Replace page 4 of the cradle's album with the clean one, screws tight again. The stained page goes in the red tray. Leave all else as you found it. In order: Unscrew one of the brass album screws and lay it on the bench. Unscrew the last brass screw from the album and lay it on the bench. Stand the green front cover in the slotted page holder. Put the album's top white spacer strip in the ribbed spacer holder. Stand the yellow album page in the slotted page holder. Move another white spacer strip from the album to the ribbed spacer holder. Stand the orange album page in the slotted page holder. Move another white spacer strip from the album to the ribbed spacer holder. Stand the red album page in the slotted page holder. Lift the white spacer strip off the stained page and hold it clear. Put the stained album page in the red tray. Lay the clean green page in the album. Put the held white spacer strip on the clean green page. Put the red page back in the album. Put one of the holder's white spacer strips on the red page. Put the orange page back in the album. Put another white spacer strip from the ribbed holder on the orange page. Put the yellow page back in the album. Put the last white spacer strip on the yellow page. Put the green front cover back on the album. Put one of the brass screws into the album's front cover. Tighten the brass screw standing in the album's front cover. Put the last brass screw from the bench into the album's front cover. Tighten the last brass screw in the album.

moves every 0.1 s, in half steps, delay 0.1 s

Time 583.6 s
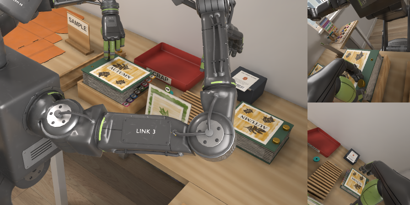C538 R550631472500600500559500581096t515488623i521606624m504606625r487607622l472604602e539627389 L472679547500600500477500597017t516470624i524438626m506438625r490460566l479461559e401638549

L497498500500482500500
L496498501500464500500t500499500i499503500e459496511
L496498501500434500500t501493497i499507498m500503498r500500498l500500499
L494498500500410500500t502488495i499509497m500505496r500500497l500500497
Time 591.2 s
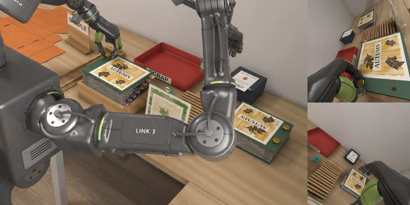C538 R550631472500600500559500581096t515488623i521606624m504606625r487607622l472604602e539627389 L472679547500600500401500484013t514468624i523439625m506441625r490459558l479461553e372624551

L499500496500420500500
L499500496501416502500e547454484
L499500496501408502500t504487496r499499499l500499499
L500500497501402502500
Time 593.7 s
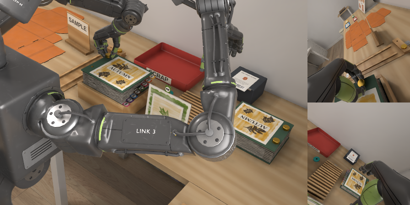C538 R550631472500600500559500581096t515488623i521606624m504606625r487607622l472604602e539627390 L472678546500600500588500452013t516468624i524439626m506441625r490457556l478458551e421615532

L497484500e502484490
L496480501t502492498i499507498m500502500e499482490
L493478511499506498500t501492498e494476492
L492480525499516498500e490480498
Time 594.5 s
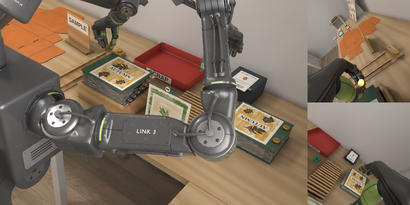C538 R550631472500600500559500581096t515488623i521606624m504606625r487607622l472604602e539627390 L470673561500600499570500429014t516468624i524439626m506441625r490457556l478458551e413609535

L480510598502560499500t501489496i498508497
L480510598502560499500t501487496m500504498
L482514596502558499500i498509497
L485518594502556499500
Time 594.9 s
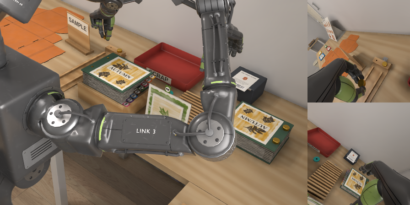C538 R550631472500600500559500581096t515488623i521606624m504606625r487607622l472604602e539627389 L466676582500600499534499406013t516468624i524439625m506441625r490457556l478458551e400611542

L493530592502552499500
L501542582502546499500
L508554572502538499500
L512560558500528497500e510550512
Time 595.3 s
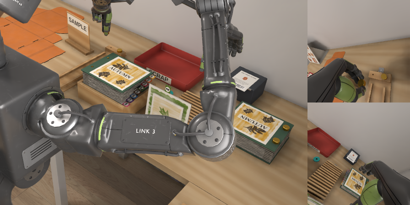C538 R550631472500600500559500581096t515488623i521606624m504606625r487607622l472604602e539627389 L466685599499600499500499400013t516468624i524439625m506441625r490457556l478458551e395620547

L510556543500520497500e514542507
L508548528502514499500e514534504
L503532513
L500520503t501489497i499508497m500502499
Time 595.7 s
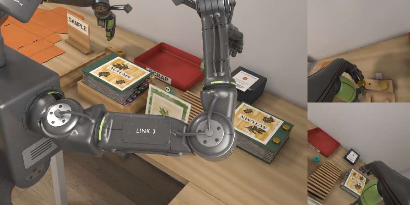C538 R550631472500600500559500581096t515488623i521606624m504606625r487607622l472604602e539627389 L468695606499600499489499401013t516468624i524439625m506441625r490457556l478458551e398628548

L500506500t501492498i499507498m500501500
L499502498
hold
Lm500502499
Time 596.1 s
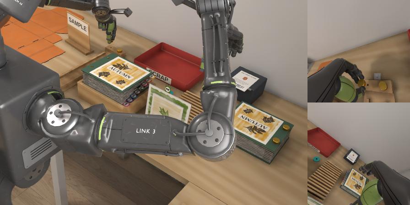C538 R550631472500600500559500581096t515488623i521606624m504606625r487607622l472604602e539627389 L468697606499600500489500401014t516468624i525439625m506440626r490457556l478458551e398628548

hold
hold
hold
L496496498
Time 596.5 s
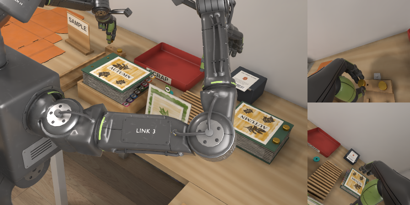C538 R550631472500600500559500581096t515488623i521606624m504606625r487607622l472604602e539627389 L468697606499600500489500401014t516468624i524439625m506440625r490457556l478458551e398628548

hold
hold
hold
L500502500
L498508501
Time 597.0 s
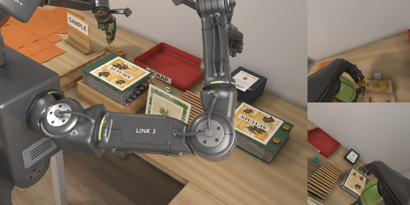C538 R550631472500600500559500581096t515488623i521606624m504606625r487607622l472604602e539627389 L468697606499600500489500401014t516468624i524439625m506440625r490457556l478458551e398628548

L498516501
L500520503
L500516503
L498510501
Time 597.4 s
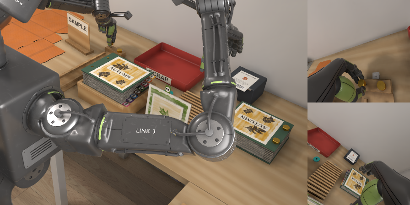C538 R550631472500600500559500581096t515488623i521606624m504606625r487607622l472604602e539627389 L468701607499600500489500401014t516468624i524439625m506440625r490457556l478458551e399631548

L497504500
hold
hold
L496500501
L496502501
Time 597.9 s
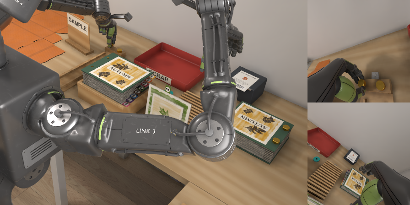C538 R550631472500600500559500581096t515488623i521606624m504606625r487607622l472604602e539627389 L468702607499600500489500401014t516468624i524439625m506440625r490457556l478458551e399632548

L497506500
L497510500
hold
Lt502490497m500502499
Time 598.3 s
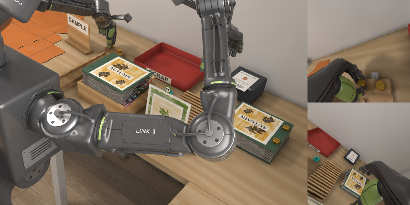C538 R550631472500600500559500581096t515488623i521606624m504606625r487607622l472604602e539627389 L468703607500600500489500401014t516468624i524439625m506441625r490457556l478458551e399632549

L497508500t502488496i498508497m500503499
Lt502486496i498509497m500504499
L496506498
L496502498
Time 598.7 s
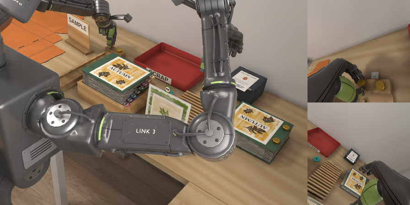C538 R550631472500600500559500581096t515488623i521606624m504606625r487607622l472604602e539626389 L468703607500600500489500401013t516468624i524439625m506441625r490457556l478458551e399632549

L497498497
L497494497
L497490497
Lt502492498i498507498m500502499
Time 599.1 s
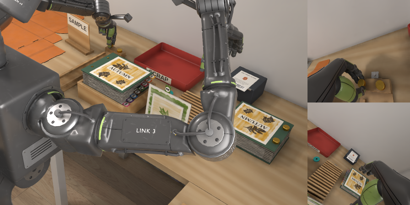C538 R550631472500600500559500581096t515488623i521606624m504606625r487607622l472604602e539627389 L468702607499600500489500401013t516468624i524439625m506441625r490457556l478458551e399632549

hold
hold
hold
hold
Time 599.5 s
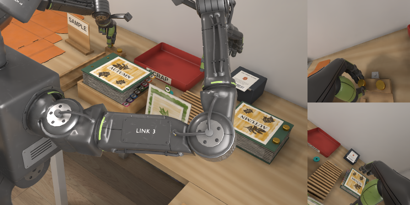C538 R550631472500600500559500581096t515488623i521606624m504606625r487607622l472604602e539627389 L468701607499600500489500401014t516468624i524439626m506441625r490457556l478458551e399632549

L497500500
L497506500
L497510500
hold
L499504498t500490497
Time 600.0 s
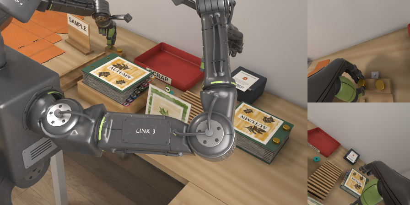C538 R550631472500600500559500581096t515488623i521606624m504606625r487607622l472604602e539627389 L468702607500600500489500401014t516468624i524439626m506441625r490457556l478458551e399632549

Lt500489496i499508497
L497504500t501487496i499509497m499503499
Lt501487496
L497496500t501492498i499507498m500502499
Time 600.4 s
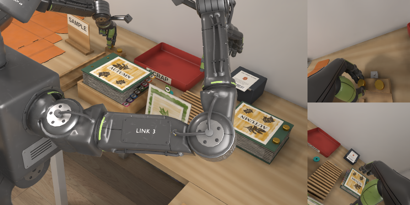C538 R550631472500600500559500581096t515488623i521606624m504606625r487607622l472604602e539627389 L468703607499600500489500401013t515468624i524439625m506441625r490457556l478458551e399633549

L497490500
L497488500
L499488498
hold
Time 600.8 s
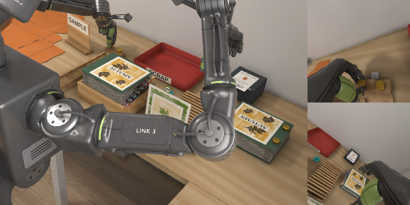C538 R550631472500600500559500581096t515488623i521606624m504606625r487607622l472604602e539627389 L469701607499600500489500401014t515468624i525439625m506440625r490457556l478458551e399632549

hold
hold
hold
L496502498
L496506498
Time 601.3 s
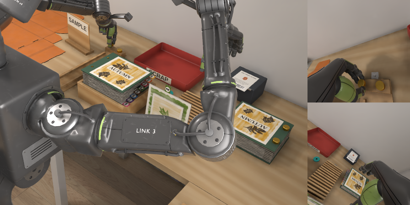C538 R550631472500600500559500581096t515488623i521606624m504606625r487607622l472604602e539627389 L469702607499600500489500401014t515468624i525439625m506440625r490457556l478458551e399632549

L497510500
hold
L499502498
Le503496497
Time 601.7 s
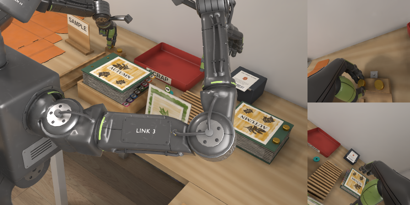C538 R550631472500600500559500581096t515488623i521606624m504606625r487607622l472604602e539627389 L469703607499600500489500401014t515468624i525439625m506440625r490457556l478458551e399633549

hold
hold
L497500500t503491498
L497502500
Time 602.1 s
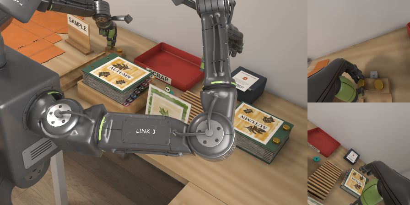C538 R550631472500600500559500581096t515488623i521606624m504606625r487607622l472604602e539627389 L469703606500600500489500401014t515468624i525439625m506440625r490457556l478458551e399632548

L497504500
Lt502489497
Lt502488496i498508497m500503499
Lt502486496i498509497
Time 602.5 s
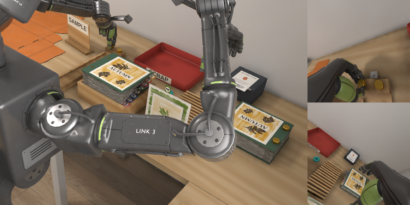C538 R550631472500600500559500581096t515488623i521606624m504606625r487607622l472604602e539627389 L469703607500600500489500401014t516468624i525439625m506441625r490457556l478458551e400632548

L497498500500500500500
hold
hold
hold
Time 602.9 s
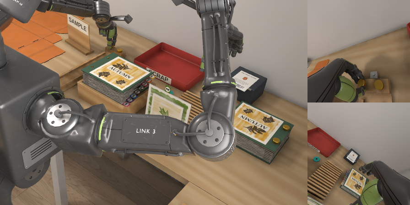C538 R550631472500600500559500581096t515488623i521606624m504606625r487607622l472604602e539627389 L469703607500600500489500401013t516468624i525439625m506441625r490457556l478458551e400632548

Lt502489496i498508497
L497500500t501495499i499503499m500501500
L497502500t500501500i500499500m500499500
L496502498t500503500i500497500m500497500
Lt500505500i500496500m500495500
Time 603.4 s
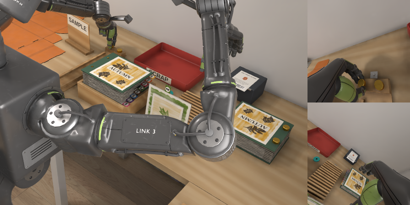C538 R550631472500600500559500581096t515488623i521606624m504606625r487607622l472604602e539627389 L469703607500600500489500401015t516469624i525437626m506440625r490457556l478458551e399632548

Lt499509500i500492500m500489500r500502504l501501503
Lt499506501i499494500m500488501r500501504l500501503
Lm500488501r500502507l501502506
Lm500491501r500500504l500501503
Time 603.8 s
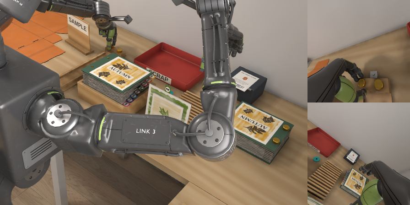C538 R550631472500600500559500581096t515488623i521606624m504606625r487607622l472604602e539627389 L469704606500600500489500401031t515476624i524430626m506432624r490458559l478459553e399632548

Lr500500504
L498498501r500500502l500500502
L497494500m500497502r500500502
L499488498m500502501r500500502
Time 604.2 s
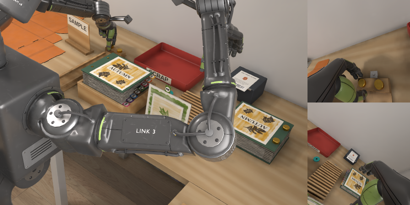C538 R550631472500600500559500581096t515488623i521606624m504606625r487607622l472604602e539627389 L468704607499600500489500401035t515477625i524430625m506424625r490459564l478460557e399632548

L498472494499506498500m500505500l501500502
L500456487499514498500r500501501
L500436479500524500500r500501501
L503424469500534500500m500502500
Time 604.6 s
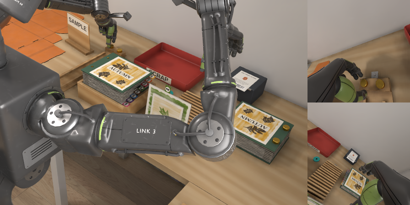C538 R550631472500600500559500581096t515488623i521606624m504606625r487607622l472604602e539627389 L469697605500600500482500402033t515477625i524430625m506429625r490459566l479461559e395628549

L501418460500546500500m500501500e450454500
L497422453500554500500
L489436447500562500500
L481454440500566500500
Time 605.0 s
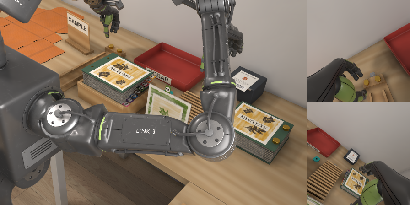C538 R550631472500600500559500581096t515488623i521606624m504606625r487607622l472604602e539627389 L469681596499600500449500414032t515477625i524430625m506430625r490460566l479461559e382620549

L474470435499570498500
L469482432499572498500e429512502
L465490430500574500500e436518501
L464492429500574500500e446524501
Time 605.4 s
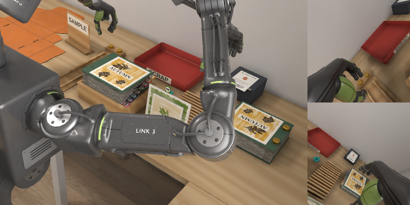C538 R550631472500600500559500581096t515488623i521606624m504606625r487607622l472604602e539627389 L463675580500600501410500457032t515477625i524430625m506430625r490460566l479461559e367622550

L464494429498576501500e457532502
L464492429498576501500e467530501
L465492430497576500500e477524501
L465494430497574500500
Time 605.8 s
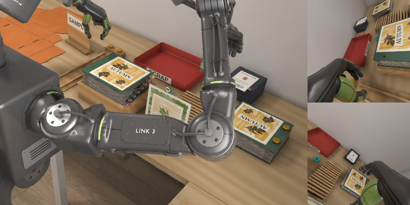C538 R550631472500600500559500581096t515488623i521606624m504606625r487607622l472604602e539627389 L456673567500600501400500504032t515477625i524430625m506430625r490460566l479461559e359627550

L468494433498570501500
L470494439498562501500
L477496454498548501500
L484498472498532501500
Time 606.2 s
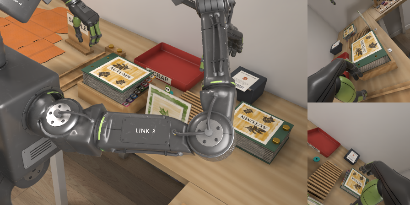C538 R550631472500600500559500581096t515488623i521606624m504606625r487607622l472604602e539627389 L450672554500600501414500550032t515477625i524430625m506430625r490460566l479461559e358631550

L491498484498518501500
hold
hold
hold
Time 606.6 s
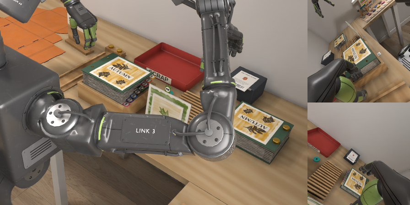C538 R550631472500600500559500581096t515488623i521606624m504606625r487607622l472604602e539627389 L449672551500600500420500560032t515477625i524430625m506430625r490460566l479461559e359631551

Li500499500
Lt500506501i499492502m500507495
Lt500518501i497479502m499521480
Lt500529500i494472500m499524465
Lt500529497i493474496m500517459
Lm501507473
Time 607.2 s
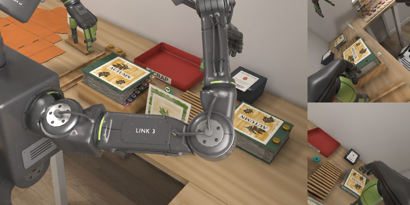C538 R550631472500600500559500581096t515488623i521606624m504606625r487607622l472604602e539627389 L449672551500600500420500560061t515504625i518401626m505455591r490460566l479461559e359631551

Lm501501484
Lt500503499i499495498
hold
hold
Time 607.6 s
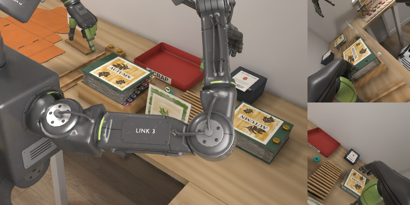C538 R550631472500600500559500581096t515488623i521606624m504606625r487607622l472604602e539627389 L449672551500600500420500560070t515512623i516399625m506456575r490460566l479461559e359631551

hold
Ri501500500m501500500r500484501l500495502
Ri502500500r500456492l502471507
Rm502500500r502438465l506442491
Ri502500500r503452448l507441463
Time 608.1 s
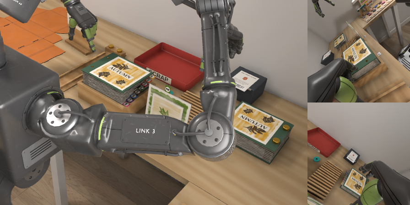C538 R550631472500600500559500581096t515488623i523605624m505606625r488562612l474573608e539627389 L449672551500600500420500560070t515512623i516399625m506456575r490460566l479461559e359631551

Rr503478457l505466455
Rl501493468
Rr500500495l500501487
Rr500500496l500500494
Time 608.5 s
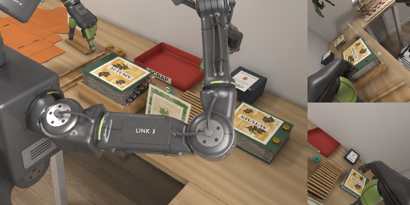C538 R550631472500600500559500581096t515488623i524605624m506606625r491540570l478539564e539627389 L449672551500600500420500560070t515512623i516399625m506456575r490460566l479461559e359631551

R496498501500502503500t500509501i500488501m500491500 Lt500485501i499509500
R490500506498508507500t500512501i500485501m500488500r500500497 Lt500483499i499511500
R482504515496516514500t500513501i500487500m500488500 Lt500485497
R471508527495526522500t500512500i500489500m500488500 Lt500490491i500510489
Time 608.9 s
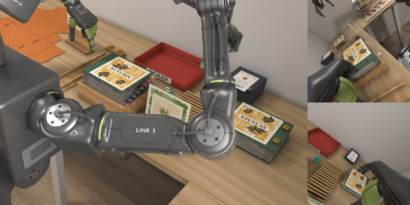C538 R549631473496600499562503578082t515497624i524592626m506597625r490540566l478539559e539626392 L449672551500600500420500560051t515498623i515408626m506456575r490460566l479461559e359631551

R461512538494536531500t500513500i500488500m500488500 Lt501488485i501512483
R454516541492544538500t500512500i500488500m500488500 Lt501489486i501511484
R451518544492546540500t500512500i500488500m500488500 Lt501489491i502509491
R451518544491548542500t500511500i500488500m500488500 L497498497t500497498i500499500
